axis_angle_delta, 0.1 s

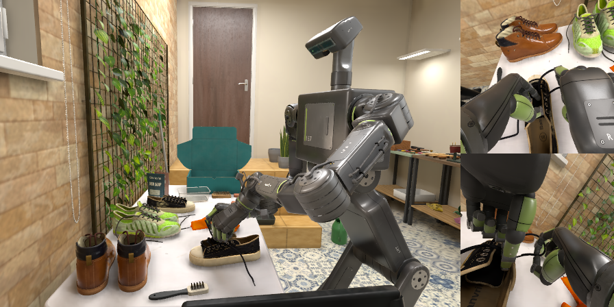R 432 -112 69, 64 -5 -76, 74 -22 64, 0, tips 18 36 106, 22 49 107, 7 45 62, -10 43 56, -22 42 51. L 403 -40 68, -7 -34 -94, -99 -11 11, 6, tips 15 -32 125, 16 -61 126, 6 -44 75, -10 -40 66, -21 -39 59. Base. Camera 643 811 467, -29 -95 -13, -96 29 2

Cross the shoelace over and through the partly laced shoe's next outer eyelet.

right position: -0.3 0.5 -0.2; rotation: 0.01 0.12 -0.99 0.5; thumb: 0.1 0.7 -0.3; index: -0.1 -0.6 -0.4; middle: 0.0 0.0 0.1; ring: 0.0 0.0 0.0; little: 0.1 -0.1 0.0
left position: 0.0 0.0 0.0; rotation: 0.14 -0.83 0.54 0.1; gripper: 0.7; thumb: 0.1 0.1 0.0; index: 0.0 0.0 -0.1; middle: 0.0 0.0 0.0; ring: 0.0 0.0 0.0; little: -0.1 0.0 0.0
base: 0.0 0.0 0.0
